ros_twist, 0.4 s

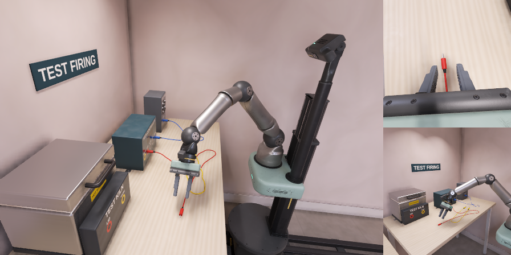R 496 509 69, 6 58 -81, 100 -10 0, 35. Base. Camera 424 1134 658, 7 -90 -44, -99 -10 6

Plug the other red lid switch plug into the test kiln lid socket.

twist: {linear: {x: -0.016, y: 0.028, z: -0.028}, angular: {x: 0.01, y: 0.00, z: 0.06}}
gripper: {position: 0.035}
cmd_vel: {linear: {x: 0.000, y: 0.000}, angular: {z: 0.000}}
